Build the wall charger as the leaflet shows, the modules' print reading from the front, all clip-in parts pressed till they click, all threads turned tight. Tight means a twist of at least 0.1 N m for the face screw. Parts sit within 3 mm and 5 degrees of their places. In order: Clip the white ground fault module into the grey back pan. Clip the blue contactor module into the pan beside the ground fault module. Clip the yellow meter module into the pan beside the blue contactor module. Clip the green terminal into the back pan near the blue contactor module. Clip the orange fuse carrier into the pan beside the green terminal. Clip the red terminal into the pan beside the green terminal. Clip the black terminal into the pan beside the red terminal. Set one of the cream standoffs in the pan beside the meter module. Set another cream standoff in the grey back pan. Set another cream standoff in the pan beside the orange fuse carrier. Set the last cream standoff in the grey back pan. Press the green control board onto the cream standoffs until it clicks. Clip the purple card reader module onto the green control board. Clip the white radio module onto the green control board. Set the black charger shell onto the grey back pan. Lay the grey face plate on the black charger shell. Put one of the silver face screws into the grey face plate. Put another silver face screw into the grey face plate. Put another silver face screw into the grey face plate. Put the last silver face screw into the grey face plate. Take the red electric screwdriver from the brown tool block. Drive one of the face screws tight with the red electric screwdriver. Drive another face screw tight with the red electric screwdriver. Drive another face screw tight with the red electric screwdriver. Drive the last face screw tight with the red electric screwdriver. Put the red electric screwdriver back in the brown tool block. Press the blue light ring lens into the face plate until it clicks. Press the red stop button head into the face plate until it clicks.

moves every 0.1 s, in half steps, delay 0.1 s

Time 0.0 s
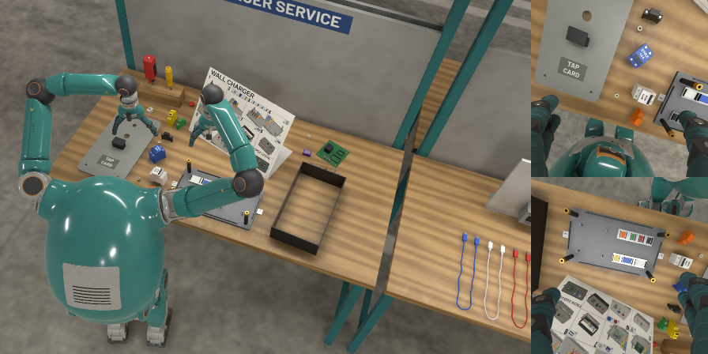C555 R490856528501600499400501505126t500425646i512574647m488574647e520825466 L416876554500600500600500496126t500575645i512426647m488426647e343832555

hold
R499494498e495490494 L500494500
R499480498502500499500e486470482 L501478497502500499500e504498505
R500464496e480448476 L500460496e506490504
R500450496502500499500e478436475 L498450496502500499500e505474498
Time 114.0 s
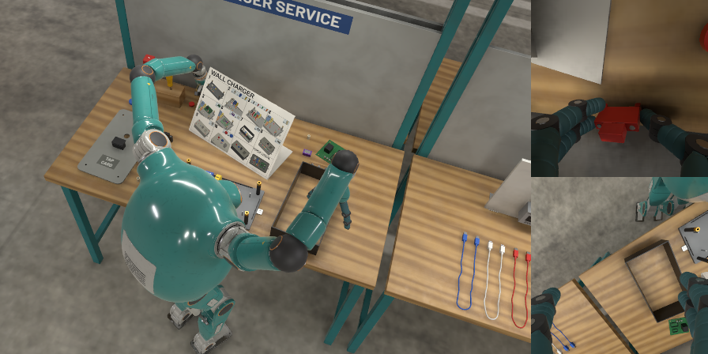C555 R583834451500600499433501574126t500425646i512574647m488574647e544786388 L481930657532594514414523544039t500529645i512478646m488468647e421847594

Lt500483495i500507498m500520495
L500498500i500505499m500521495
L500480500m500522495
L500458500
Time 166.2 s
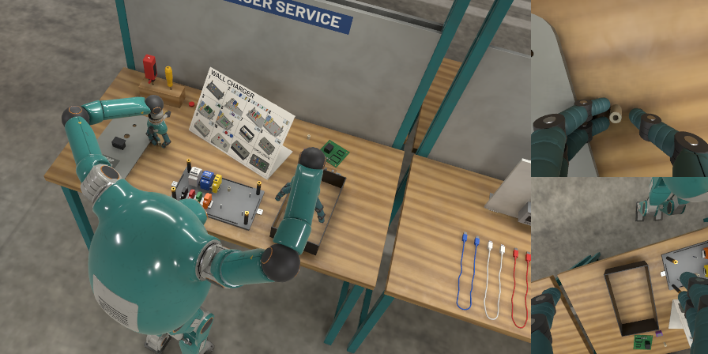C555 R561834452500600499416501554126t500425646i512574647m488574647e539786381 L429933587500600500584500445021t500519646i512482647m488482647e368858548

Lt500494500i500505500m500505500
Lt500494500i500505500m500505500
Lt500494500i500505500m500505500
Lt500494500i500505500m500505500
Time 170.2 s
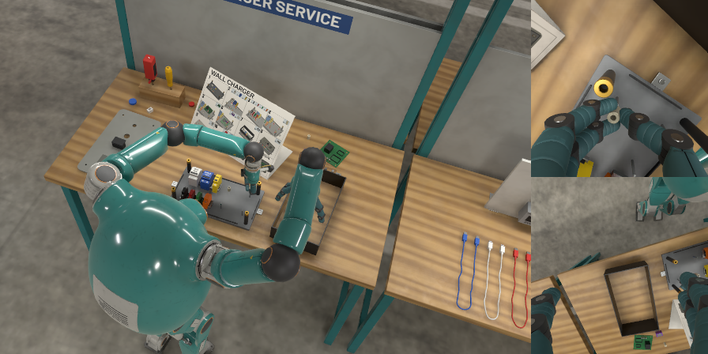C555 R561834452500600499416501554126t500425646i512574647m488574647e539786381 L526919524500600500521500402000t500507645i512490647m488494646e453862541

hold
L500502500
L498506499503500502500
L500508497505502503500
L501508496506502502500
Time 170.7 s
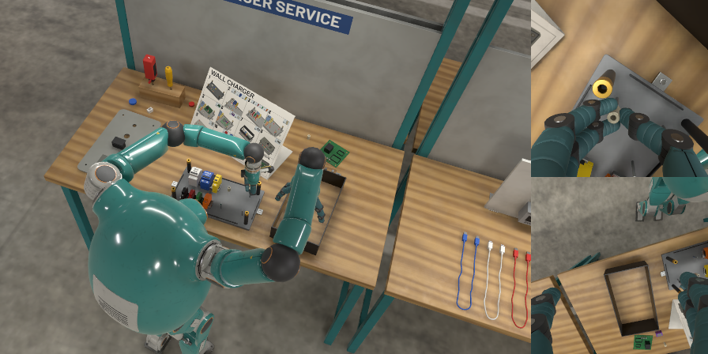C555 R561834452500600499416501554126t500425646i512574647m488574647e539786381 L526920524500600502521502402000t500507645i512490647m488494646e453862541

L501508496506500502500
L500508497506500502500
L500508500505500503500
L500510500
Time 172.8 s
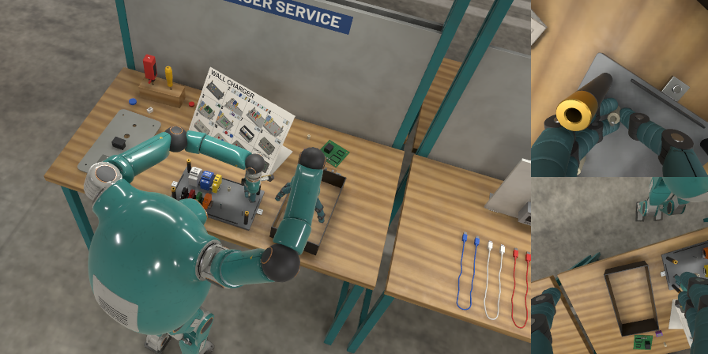C555 R561834452500600499416501554126t500425646i512574647m488574647e539786381 L526930524497600506520507402000t500507646i512490647m488493646e456866538

L499502502t500502500i500499500m500498500
Lt500503500i500498500m500497500
Lt500504500i500496500m500495500
Lt500510500i500492499m500490500
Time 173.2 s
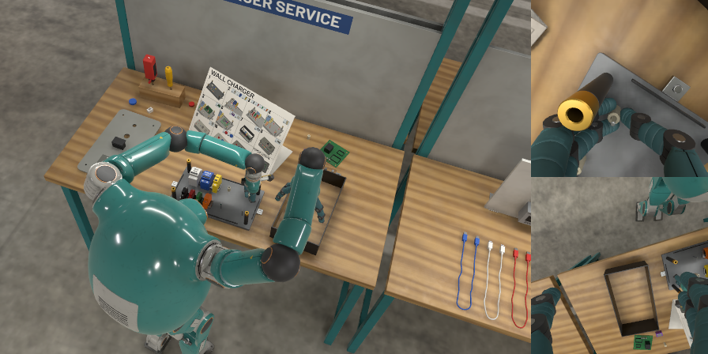C555 R561834452500600499416501554126t500425646i512574647m488574647e540786381 L526930524497600506520507402002t500509645i512488647m488493646e456866538

Lt500513500i500490499m500488500
L500502500t500513500m500489500
Lt500510500i500499500m500496500
Lt500507501m500500501
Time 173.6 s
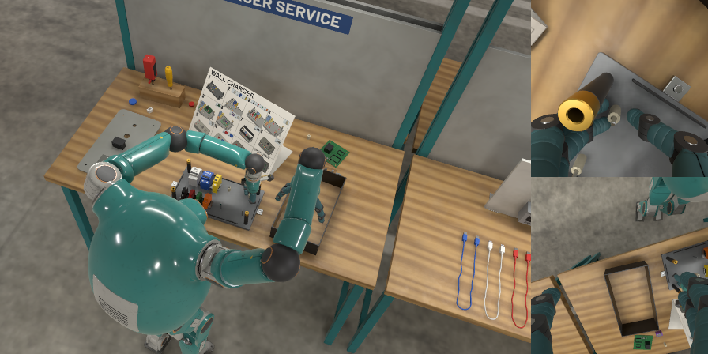C555 R561834452500600499416501554126t500425646i512574647m488574647e539786381 L526930524497600506520507402021t500518645i512479646m488482646e455866538

Li500503500
hold
Lt500503502m500501500
Lt500502502
Lt500501502
hold
Lt500501502
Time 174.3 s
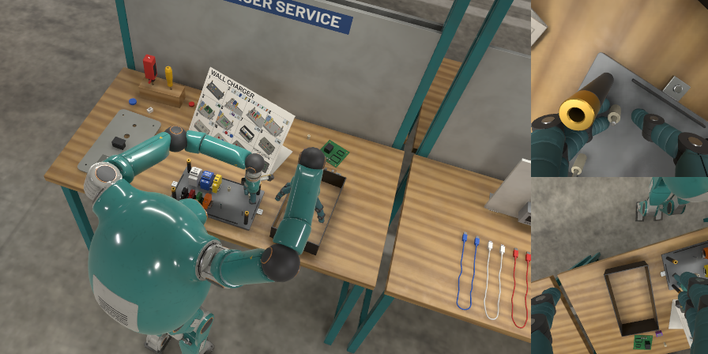C555 R561834452500600499416501554126t500425646i512574647m488574647e539786381 L526930524497600506520507402023t500521646i512481646m488482647e455866538

Lt500501501
Lt500500501
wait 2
L499504504
L499496504
L498480503t500499500
L500468500
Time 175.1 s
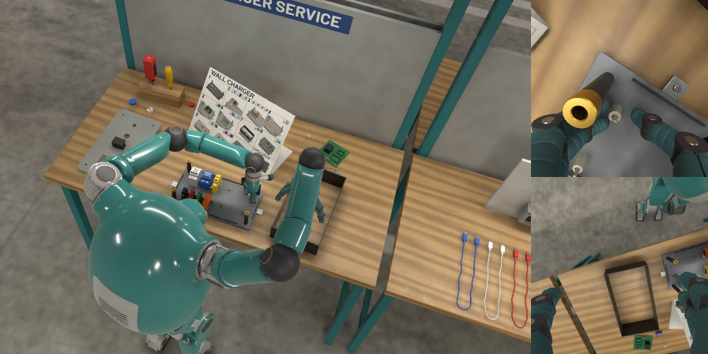C555 R561834452500600499416501554126t500425646i512574647m488574647e540786381 L525929524497600506520506402023t500521647i512481646m488482647e455866539

L500468500t500498499
L500480500t500499499
L500490500
hold
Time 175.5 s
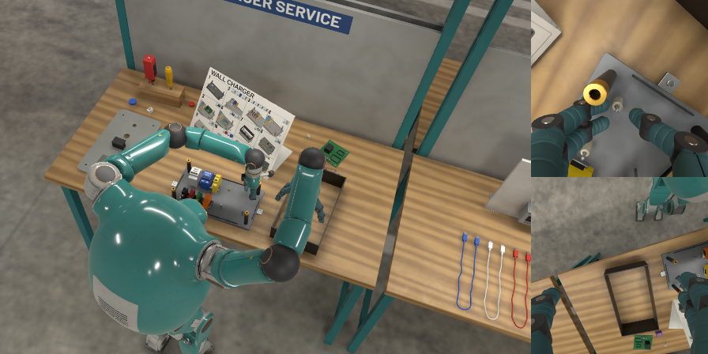C555 R561834452500600499416501554126t500425646i512574647m488574647e539786381 L526923524497600506520507402021t500519646i512481646m488482647e455863539

L500500500
hold
R506506495t500508500i500492500m500492500 L490496503500498500500
R518516486500502500500t500512500i500488500m500488500e530524482 L474488506500494500500
R534532470500504500500t500511500i500489500m500489500e560552467 L452474512500486500500
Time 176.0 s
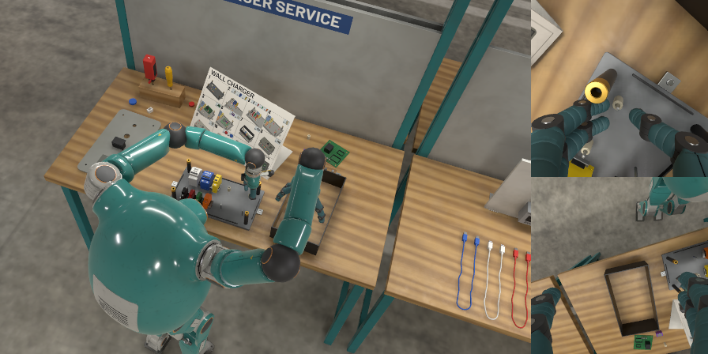C555 R561835451500600499416501555126t500427646i512572647m488572647e540786381 L525923524497600506521507402021t500519646i512481646m488482647e455862540

R551546455500508500500t500509499i500490499m500490499e568572455 L430462519498478499500
R561556448500510500500t500507500i500489500m500489500 L415454523498472499500
R564560445498510499500t500506500i500489500m500489500 L407450524497468500500
R565558443498512499500t500506500i500488500m500488500 L405448526497462500500
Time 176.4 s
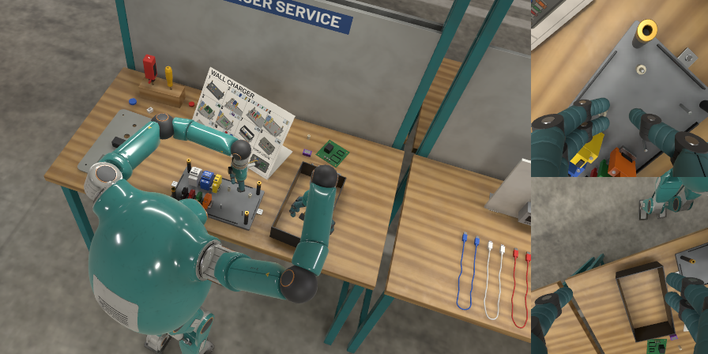C555 R572844443500600500419500559100t500440646i512557647m488557647e553800372 L510915528497600506536506407021t500519646i512481646m488482647e442860549

R566560441498514499500t500507500i500489500m500489500 L404450525497458500500e414468532
R568562443498514499500t500507500i500489500m500489500 L405450523497456500500e410454527
R569562444498516499500t500508500i500488500m500488500 L407448524497454500500e407454520
R571564455498516499500t500508500i500488500m500488500 L407448524497452500500
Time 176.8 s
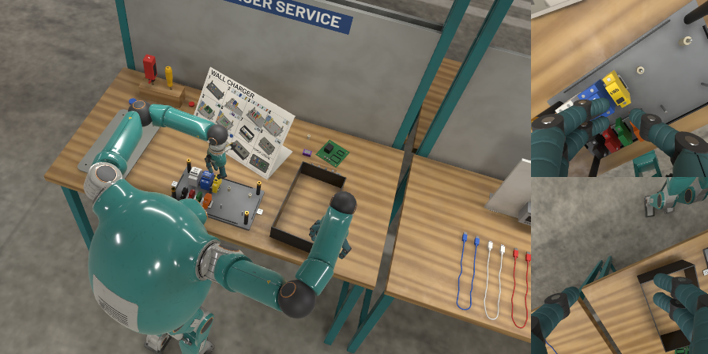C555 R586857430500600499425500567079t500448646i512544647m488544647e551803365 L489904533497600504562505422021t500519646i512481646m488482647e421853556

R575566467498516499500t500509500i500488500m500488500 L407448524497450500500
R577568488498516499500t500509500i500488500m500488500 L407450524497450500500
R577566513501516498500t500509500i500488500m500488500 L408450526500450500500
R576566532501516498500t500512500i500488500m500488500 L408450526500450500500
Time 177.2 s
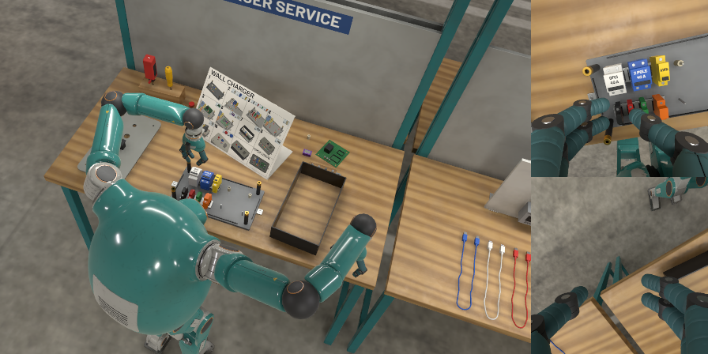C555 R602872423499600499434501575055t500458646i512530647m488530647e555807367 L469892538497600501587503450021t500519646i512481646m488482647e399845558

R574564545498516499500t500512500i500494500m500494500 L407448524498450499500
R571562553498516499500t500512500i500495500m500495500 L407450524498452499500
R569560554501514498500t500513500 L407450524500454500500
R571560553501514498500t500505498i500494498m500494498 L407450524500456500500
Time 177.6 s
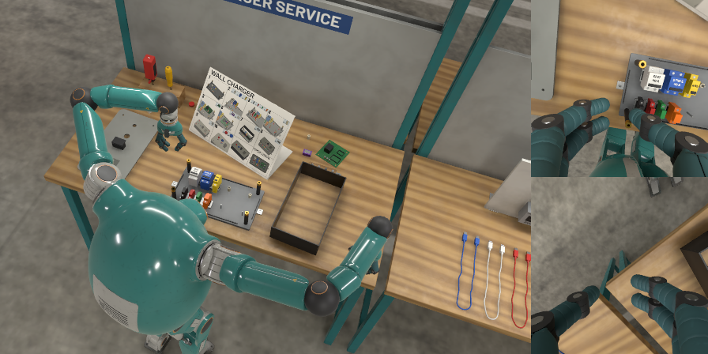C555 R619886432499600499444501583032t500471646i512520647m488520647e572824375 L448881543499600500599501486021t500519646i512481646m488482647e376836551

R569560554500512497500t500518493i500485494m500485494 L407448524500458500500
R563556552500510497500t500505499i500497499m500497499 L408450526498460499500
R558548546500508500500t500514496i500492498m500492498 L408450526498464499500
R546538535500506500500t500495503i500508503m500508503 L412452523500468500500
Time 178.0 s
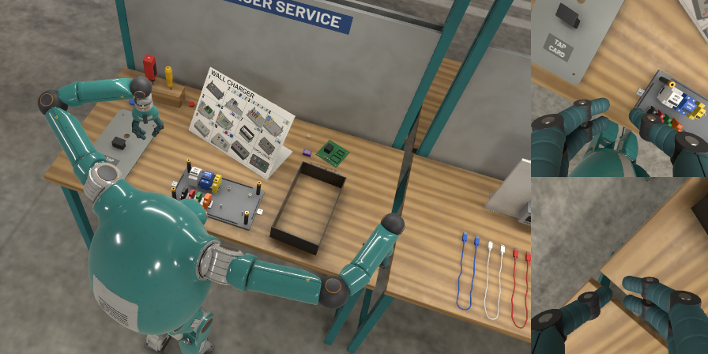C555 R634899443499600499451500587007t500486642i512510643m488510643e583845390 L427869548500600500598500519021t500519646i512481646m488482647e355828537

R529524525500504497500 L420458519502474501500
R517512514 L437466516502482501500
R508504506 L457476511499490502500
Rt500499501 L478488507499496502500
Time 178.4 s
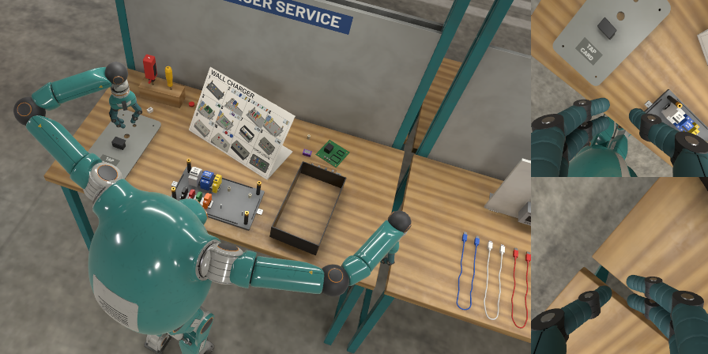C555 R641905449499600499455501589017t500482645i512516646m488516646e585852401 L410860553501600501593499538021t500519646i512481646m488482647e344821522

hold
L499500502
L500500500500500500500
hold
B500499502
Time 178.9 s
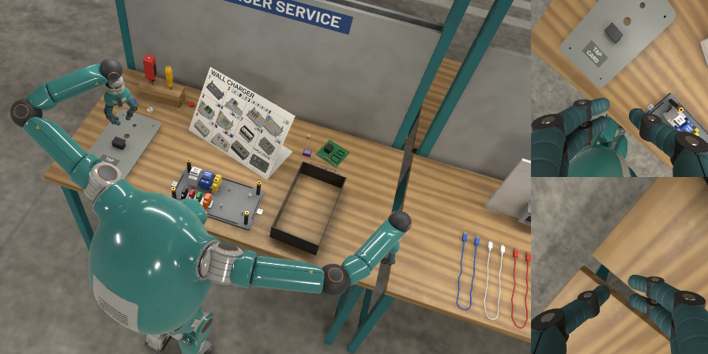C555 R641906449500600499454501589019t500481646i512518646m488518646e585852401 L407858553500600500592500540021t500519646i512481646m488482647e343821520

B500497509
B500494518
B500490527
B500486536
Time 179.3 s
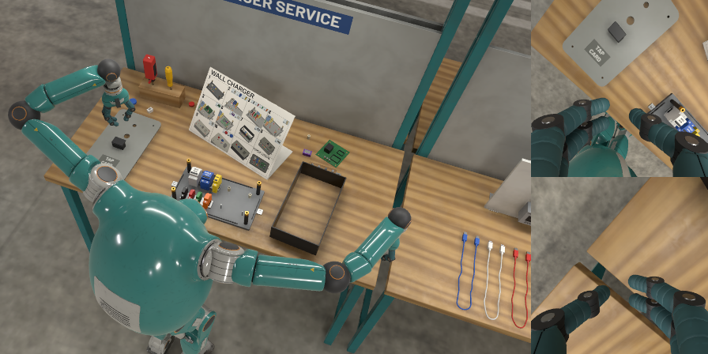C555 R642905454500600499452501588019t500481646i512518646m488518646e587852404 L404858551500600500591500542021t500519646i512481646m488482647e342821516

B501483545
B501480553
B501478560
B501476565
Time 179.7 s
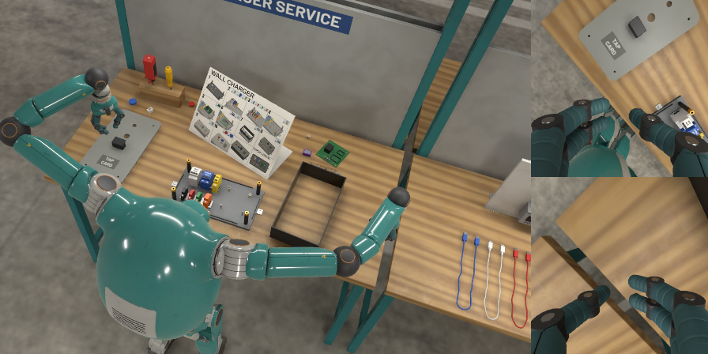C555 R644905476500600499441501581019t500481646i512518646m488518646e597852419 L396858541500600500584500554021t500519646i512481646m488482647e339821497

B501474570
B502473575
B502472577
B502471579
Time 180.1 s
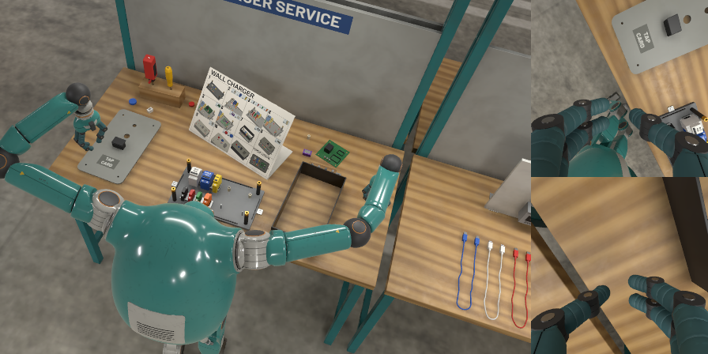C555 R642905511500600499425501566019t500481646i512518646m488518646e608852445 L386858521500600500571500571021t500519646i512481646m488482647e339821467

B502471579
B502471579
R500500500 B502471578
B502472575
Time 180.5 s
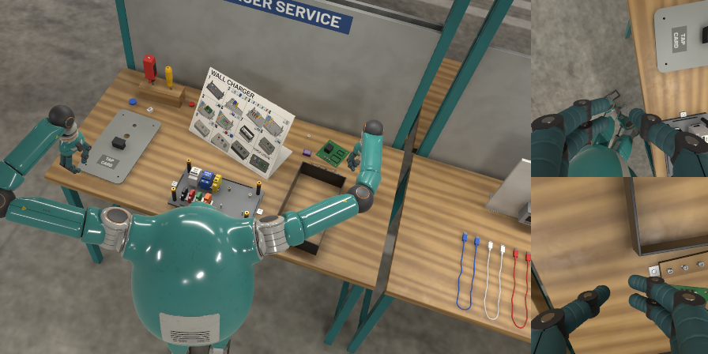C555 R630906549501600499411501546019t500481646i512518646m488518646e613852477 L379858497500600500552500586021t500519646i512481646m488482647e347821433

B501474571
B501476566
B501478560
B501480554
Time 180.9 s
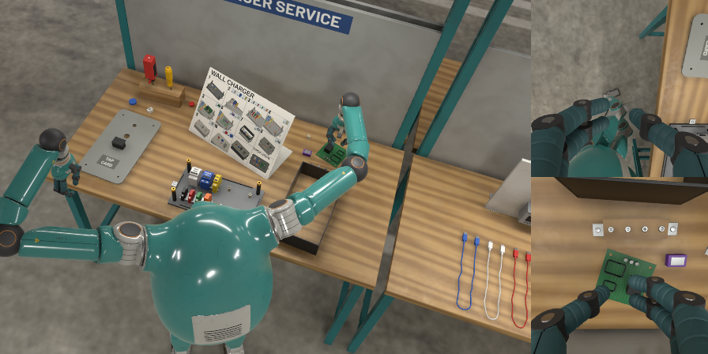C555 R612906580501600499403501525019t500481646i512518646m488518646e611852507 L379858475500600500532500595021t500519646i512481646m488482647e361821405

B501483546
B501486538
B500490529
B500493520
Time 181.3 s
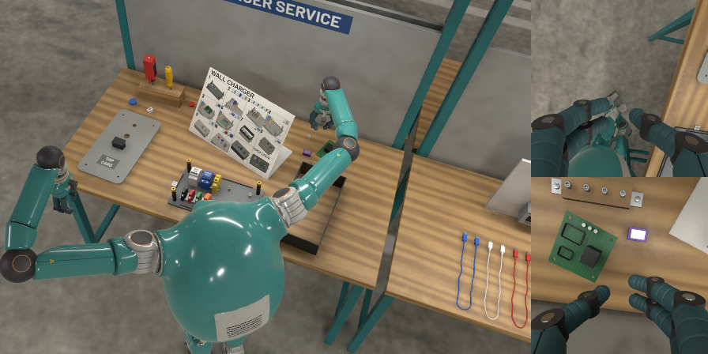C555 R596906599501600499401501511019t500481646i512518646m488518646e606852526 L381858460500600500517500599021t500519646i512481646m488482647e374821389

B500496510
hold
hold
hold
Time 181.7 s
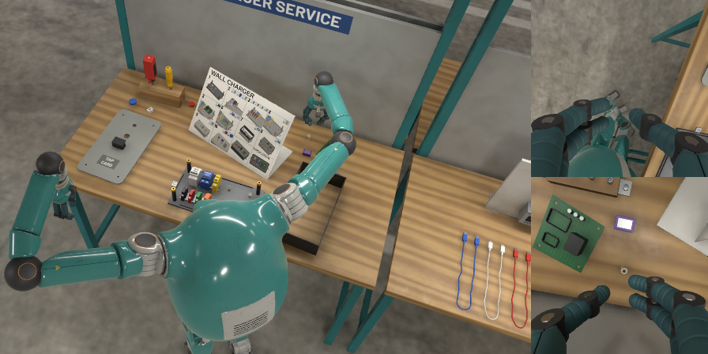C555 R592906603501600499400501507019t500481646i512518646m488518646e604852530 L382858456500600500513500599021t500519646i512481646m488482647e377821385

hold
hold
R496520504
R492544505
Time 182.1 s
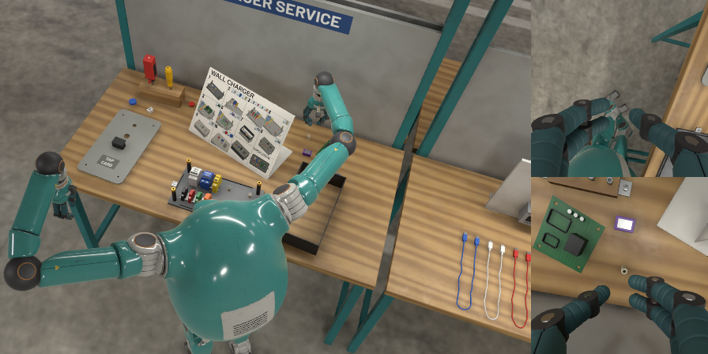C555 R592906603501600499400501507019t500481646i512518646m488518646e604852530 L381858456500600500514500599021t500519646i512481646m488482647e377821385

R489564507500498502500
R489572507502496502500
R492560505
R496538502
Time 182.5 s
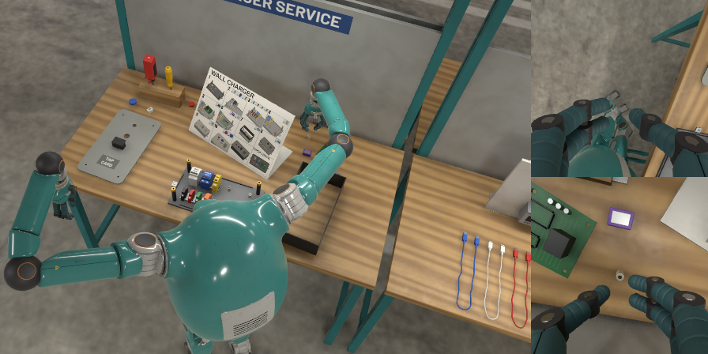C555 R590918605500600500400500506019t500481646i512518646m488518646e603858531 L381858456500600500514500599021t500519646i512481646m488482647e377821385

R500518500
hold
hold
hold
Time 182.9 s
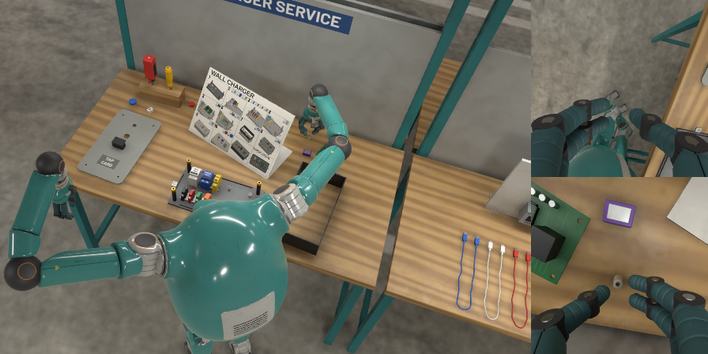C555 R589923605500600500400500505019t500481646i512518646m488518646e602860531 L381858456500600500514500599021t500519646i512481646m488482647e377821385

R506508502
R510520507
R508532505
R506538502
R502532502
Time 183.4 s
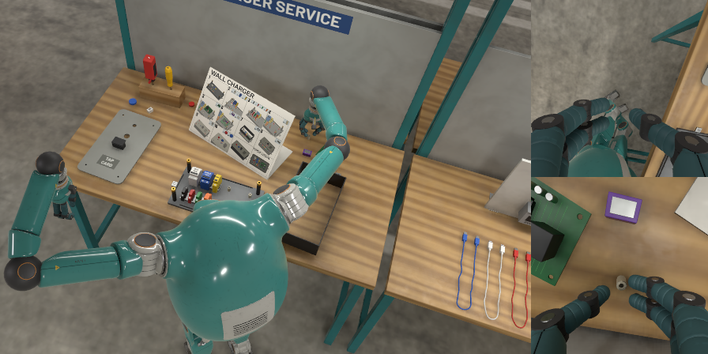C555 R591927606500600500400500505019t500481646i512518646m488518646e601862532 L381858456500600500514500599021t500519646i512481646m488482647e377821385

R500520500
R500510500
hold
hold
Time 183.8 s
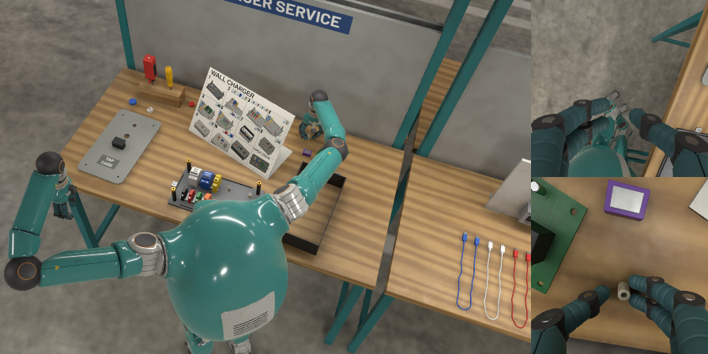C555 R591932606500600500400500505019t500481646i512518646m488518646e600864532 L381858456500600500514500599021t500519646i512481646m488482647e377821385

hold
Rt500505500i500496500m500496500
hold
Rt500506500i500495500m500495500
Rt500506500i500495500m500495500
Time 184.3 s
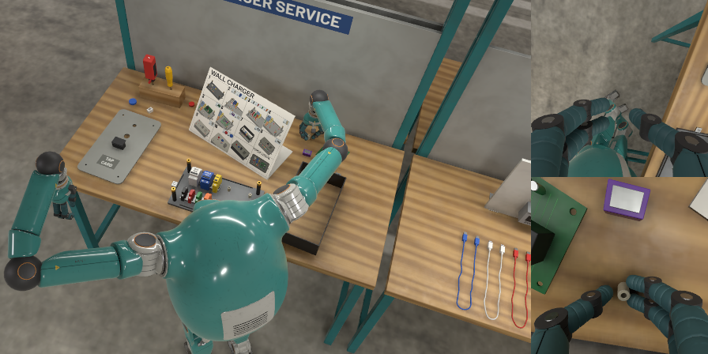C555 R591933606500600500400500505012t500485646i512515646m488515646e600864532 L381858456500600500514500599021t500519646i512481646m488482647e377821385

Rt500505500i500495500m500495500
Rt500505500i500495500m500495500
Rt500506500i500495500m500495500
Rt500502499i500499500m500499500
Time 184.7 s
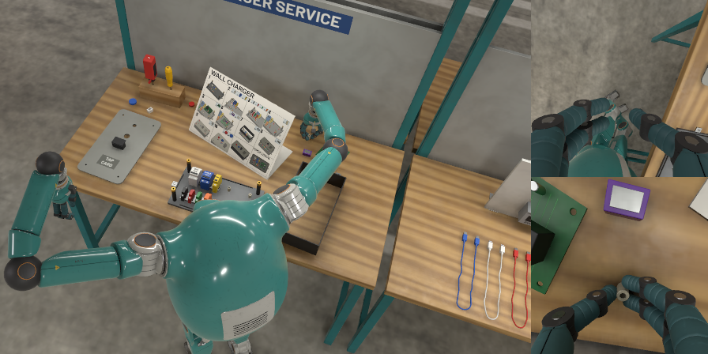C555 R591933606500600500400500505003t500490646i512510647m488510647e600864532 L381858456500600500514500599021t500519646i512481646m488482647e377821385

Rt500505497i500497498m500497498
Rt500508496i500494497m500495497
Rt500509496i500493497m500494497
Ri500493497
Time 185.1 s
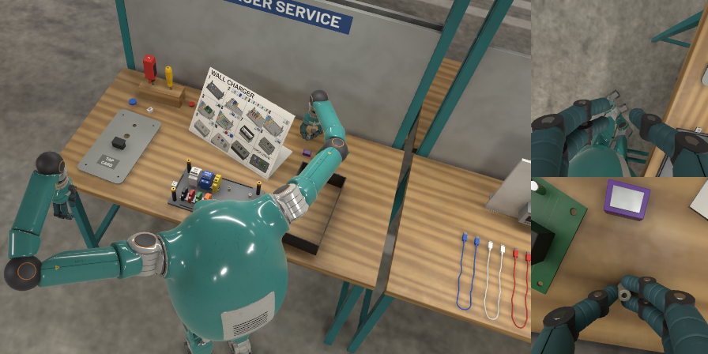C555 R591933606500600500400500505000t500492645i512510647m488509646e600864532 L381858456500600500514500599021t500519646i512481646m488482647e377821385

R500490500i500492497
R502472498
R511446491m500497499
R522424478500498500500
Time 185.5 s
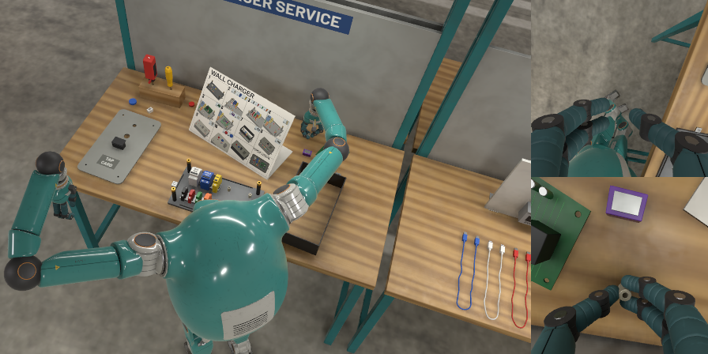C555 R591928606500600500400500505000t500492645i512510647m488507645e600863532 L381858456500600500514500599021t500519646i512481646m488482647e377821385

R525414462500492500500
R520412449500484500500
R501424438500476500500
R476446424498472500500
